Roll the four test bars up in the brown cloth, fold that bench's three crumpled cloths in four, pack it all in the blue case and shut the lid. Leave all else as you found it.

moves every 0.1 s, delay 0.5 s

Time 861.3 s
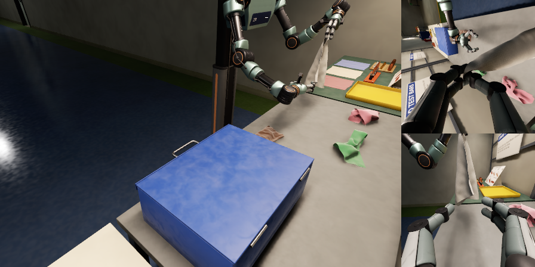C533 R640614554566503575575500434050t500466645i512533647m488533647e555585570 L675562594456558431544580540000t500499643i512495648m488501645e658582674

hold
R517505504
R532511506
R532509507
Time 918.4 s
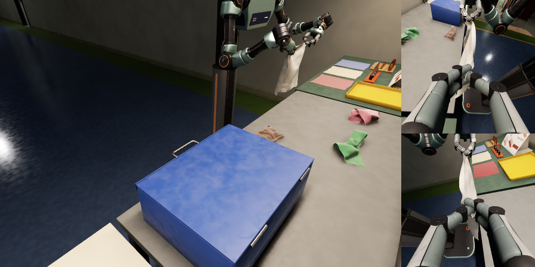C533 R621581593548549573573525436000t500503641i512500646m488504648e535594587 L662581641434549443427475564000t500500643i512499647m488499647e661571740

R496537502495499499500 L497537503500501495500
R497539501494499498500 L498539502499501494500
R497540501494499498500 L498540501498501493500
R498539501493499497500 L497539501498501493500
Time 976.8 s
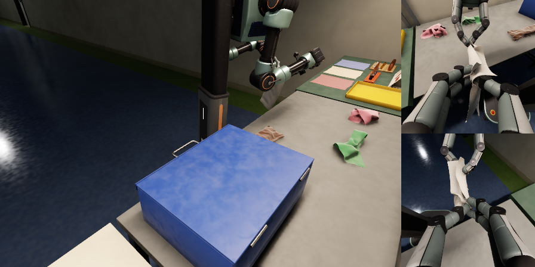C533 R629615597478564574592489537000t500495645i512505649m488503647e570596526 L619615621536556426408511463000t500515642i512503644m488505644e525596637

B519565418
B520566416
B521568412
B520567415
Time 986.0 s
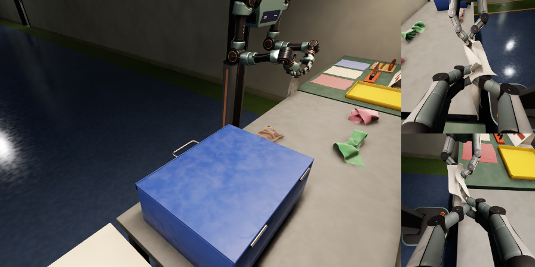C533 R650624611557563552575485436000t500495645i512505648m488502646e558597633 L667627632452555432426515565000t500515642i512503644m488505644e635597725

R524514479499500498500t500518490i500481490m500486493 L522512481499500498500
R523513480499500498500t500517491i500483491m500488494 L522511482
R522512481t500520489i500480489m500485492 L521510482499499498500
R520510483498501499500t500522487i500478488m500483491 L520509483499499498500
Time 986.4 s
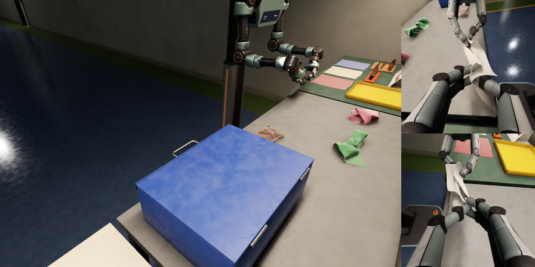C533 R659632604558563551575482436000t500495645i512505648m488502646e566596627 L675634625453554431426518564000t500515642i512503644m488505644e643597719

R518508484497501498500t500520488i500480489m500485492 L518507485499500498500
R517506485497500498500t500517491i500482491m500488494 L517505486498500497500
R517505485498500498500t500514493i500484493m500489495 L516504486498500497500
R516505486498500498500 L516504487498500497500
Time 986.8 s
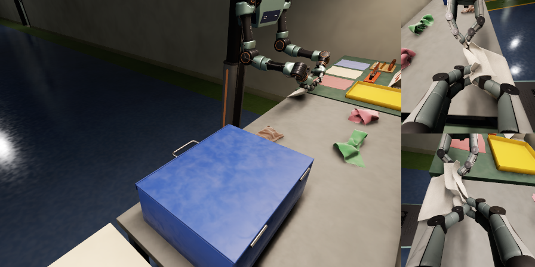C533 R670638595560563550575480436000t500495645i512505648m488502646e576594619 L685640616454554430426520564000t500515642i512503644m488505644e653595711

R516506486497500497500 L516504487498500498500
R514504488i500484492 L514504488498499498500
R508502493 L508501493
hold
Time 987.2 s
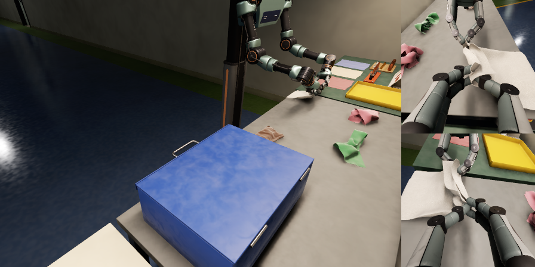C533 R678641588561562548574476437000t500495645i512505648m488503646e584590613 L692643610456554428427524564000t500515642i512503644m488505644e661592704

R499498501499501500500
hold
hold
hold
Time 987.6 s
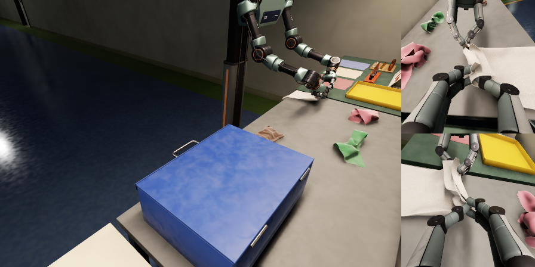C533 R684644583563562547573473438000t500494645i512504649m488503646e590586608 L698645605457553427427527563000t500515642i512503644m488505644e667588699

hold
R501499499 L502499499
R502498498 L503498498
R503497497500500499500 L504497498
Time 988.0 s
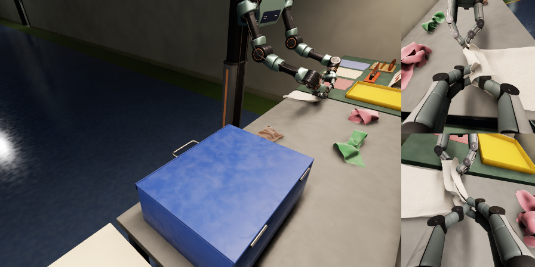C533 R683643583563562546573473437000t500494645i512504649m488503646e590587608 L698644605458553427427527562000t500515642i512503644m488505644e667588699

R502496498 L502496498
R497493502 L499493501500500499500
R493488506499500499500 L494490505499500498500
R488486511498500499500 L489487510
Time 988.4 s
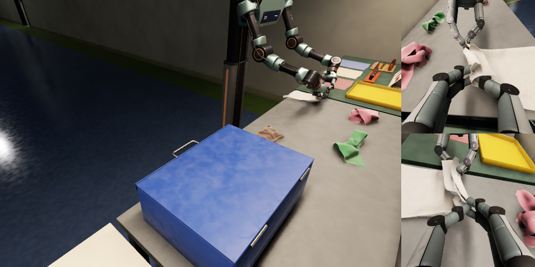C533 R684643582563562546573473437000t500494645i512504649m488503646e590586607 L699644604458553427427528562000t500515642i512503644m488505644e668588698

R485484513498500498500 L486486512498500499500
R484484515499500498500 L485486513498500499500
R483486514499500498500t500517491i500483491m500488494 L485488513498500498500
R482487516t500515492i500485492m500489494 L484489514
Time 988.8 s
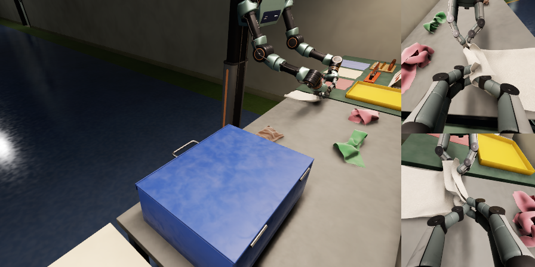C533 R684641582564562546573472437000t500494645i512504649m488503646e589587609 L699642604458554427427529562000t500515642i512503644m488505644e666589699

R481489517499500498500t500518490i500482490m500487493 L483491514499501499500
R480490518t500515492i500485492m500489494 L482492516499501499500
R479492518499499498500m500489495 L481493516498500499500
R479496518499499498500 L481496516498500498500
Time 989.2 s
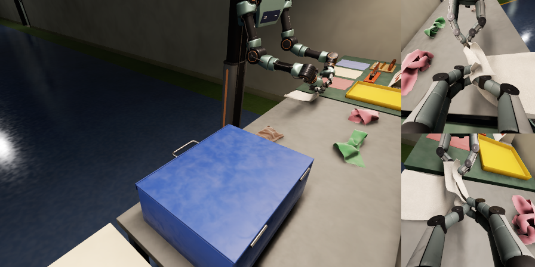C533 R677635588565561544572468438000t500494645i512504649m488503646e580592616 L693637609460553425428532561000t500515642i512503644m488505644e658593706

R479500518499500498500 L481499516
R480503518499500499500 L482502516498500499500
R480504518499500499500 L482504515498500499500
R481507517 L484506515
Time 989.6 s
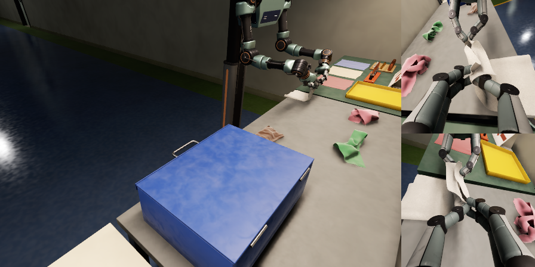C533 R669631595567561543571466439000t500494645i512504648m488503646e571595623 L686634615460553425429534561000t500515642i512503644m488505644e650596713

R482509516499499499500 L485507514
R484512515 L485510513
R485513514 L486511512
R486513513 L488512511
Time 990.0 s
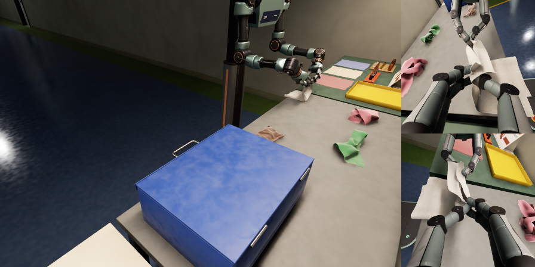C533 R661632602568560542570463439000t500494645i512504648m488503646e562597631 L678634622462552423429537560000t500515642i512503644m488505644e642597720

R487513512 L489512511
R489513511 L490512510
R489514510 L491511509
R491513508 L492511508
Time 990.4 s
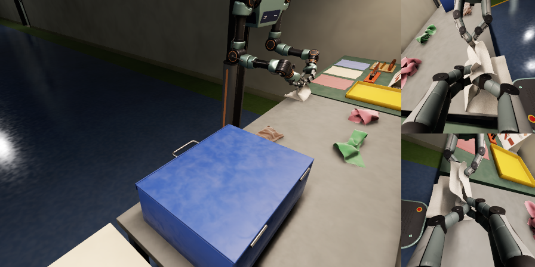C533 R655636608568560542570462440000t500494645i512504648m488503646e556597635 L673638627462552423429537560000t500515642i512503644m488505644e637597724

R491512508 L493511507
R495507505 L496506504
L498502502
hold
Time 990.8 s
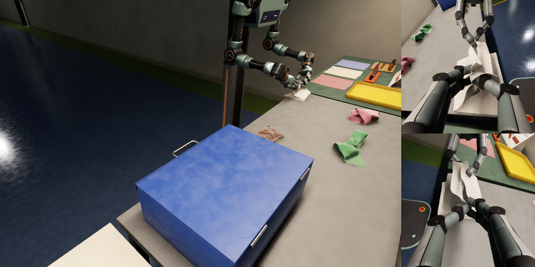C533 R649643613568560542570462440000t500494645i512504648m488503646e551596640 L668644631462552423429537560000t500515642i512503644m488505644e633597728

hold
R500498500 L500498499
R507491494501500501500 L506492494
R514484487 L513486489501500500500
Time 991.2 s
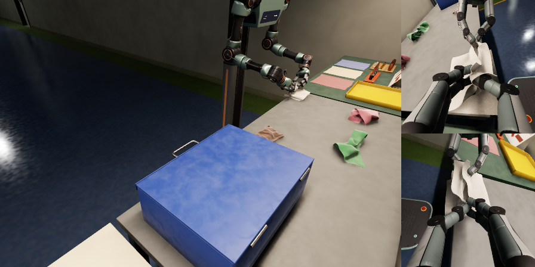C533 R647646615568560542570462440000t500494645i512504648m488503646e549596642 L667647633462552423429537560000t500515642i512503644m488505644e632596729

R519481482501500501500 L517483485501500501500
R519482482501500501500 L517483484501500502500
R519482482501500502500 L517484485
R519483483 L517485485501500501500
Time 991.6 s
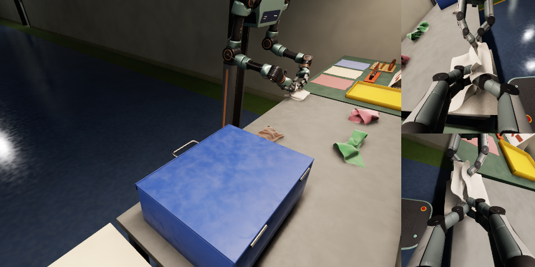C533 R648645614568560543571463440000t500494645i512504648m488503646e550596641 L667646632462552423429537560000t500515642i512503644m488505644e633597728

R520485483501501501500 L517487485501500501500
R522488481501501501500 L518489484501500501500
R522489480501500501500 L519490483501500501500
R522491481501500501500 L520492483501500501500
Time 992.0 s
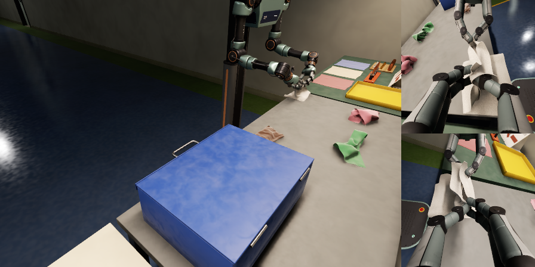C533 R656638606567561544571465439000t500494645i512504648m488503646e558597634 L675639625461552424429535561000t500515642i512503644m488505644e639597722

R521495482501500501500 L519495484501500501500
R519500484501500501500 L516500486501500501500
R517505486 L515504488501500501500
R516510487500500501500 L514508489
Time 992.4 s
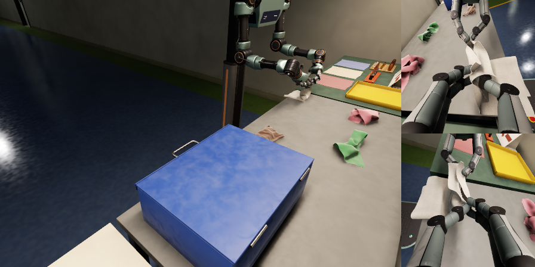C533 R666632598566561544572468438000t500494645i512504648m488503646e568596626 L683635618460553425428533561000t500515642i512503644m488505644e647596715

R515512487500500501500 L514510488501500500500
R516512486 L514511488
R515512486500501501500 L514510488501500501500
R516512486 L514510489
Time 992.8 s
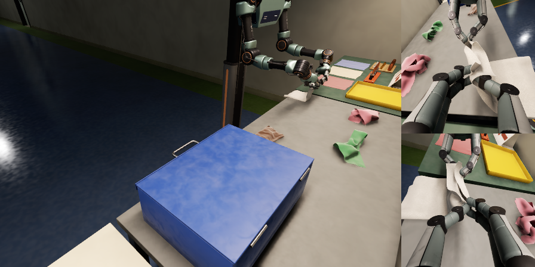C533 R674633591565561546572470438000t500494645i512504648m488503646e577593618 L690635612459553426428530562000t500515642i512503644m488505644e656594708

R515512487500500501500 L514509488
R514511488t500516491i500483491m500488494 L513509489501499500500
R508506492t500519490i500481490m500486493 L508505494
R502501498t500518490 L502501499
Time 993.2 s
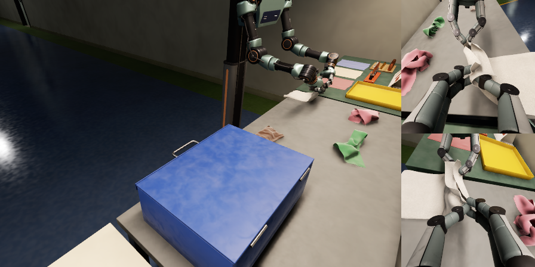C533 R681638585564561546573471438000t500494645i512504648m488503646e585589611 L696640606458553427428529563000t500515642i512503644m488505644e663590702

R499499501500501500500t500515493i500485493m500489495
hold
Ri500485492
Ri500484492
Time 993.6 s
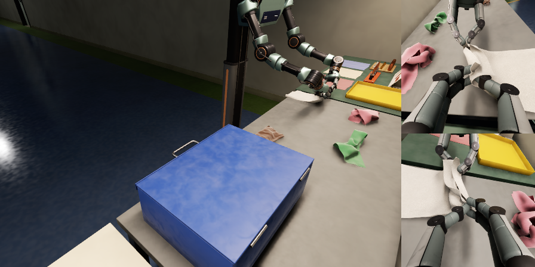C533 R687643580563562547573472438000t500495645i512504648m488503646e593583605 L702644602458554427427527562000t500515642i512503644m488505644e670586696

Rt500515492
L499499500
L499499500
hold
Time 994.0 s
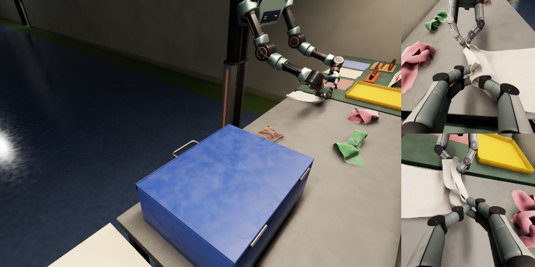C533 R687643580564562546573472437000t500495646i512505649m488503647e593583605 L701644602458554427427528562000t500515642i512503644m488505644e670586696

hold
hold
R493493507 L494494506499501499500
R487487513499500499500 L488490512
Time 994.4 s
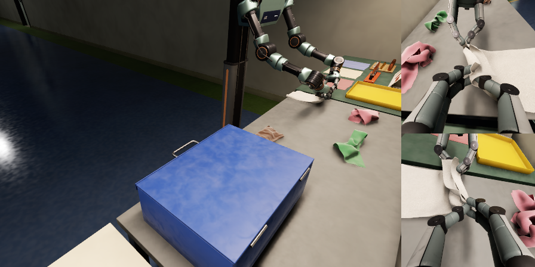C533 R687643580564562546573472437000t500495645i512505649m488503646e593583605 L702644602458554427427528562000t500515642i512503644m488505644e670586696

R483484517498500498500 L484487516499500499500
R483484517 L485487516498500498500
R483486516499499498500 L485488514
R484487515t500518490i500482490m500487493 L486489512498500499500
R483487515499500498500t500515492i500484492m500489494 L486489512498500499500
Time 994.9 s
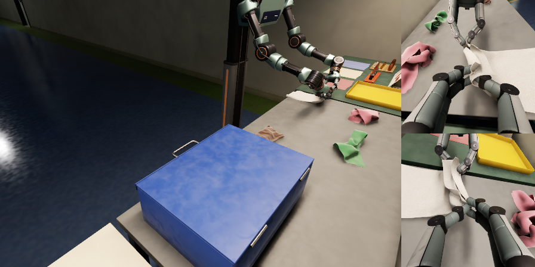C533 R685642581564562546572472437000t500495645i512505649m488503646e589587609 L700643603458554427427529563000t500515642i512503644m488505644e667588699

R483487515 L486490513499500499500
R483490515499500498500t500516491i500483491m500488494 L486492513499500498500
R483494515t500515492i500484492m500489495 L486495512
R483502515499499498500 L486501511498500499500
